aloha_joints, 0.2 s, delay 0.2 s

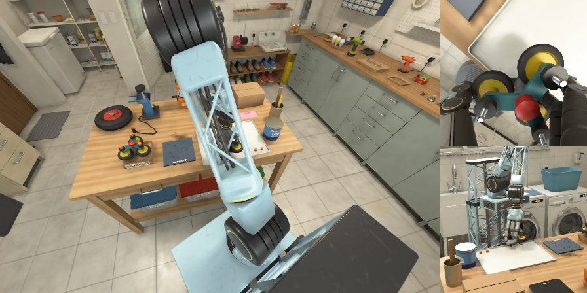R joints -7 29 -38 130 36 30 7, 501 -214 968, 1 -1 -100, 40 -92 2, 108, tips 0 -95 174, 30 90 178, 0 36 179, -30 90 178. Torso joints 565. Camera 4 159 1712, 54 -37 -76, -56 -83 0
[-0.116, 0.514, -0.655, 2.267, 0.632, 0.519, 0.124, 0.71, 0.000, -0.095, 0.174, 0.030, 0.090, 0.178, 0.000, 0.036, 0.179, -0.030, 0.090, 0.178, 0.565]

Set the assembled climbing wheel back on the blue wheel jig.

[-0.123, 0.509, -0.662, 2.268, 0.626, 0.520, 0.131, 0.49, 0.000, -0.074, 0.182, 0.030, 0.077, 0.183, 0.000, 0.023, 0.176, -0.030, 0.075, 0.183, 0.565]
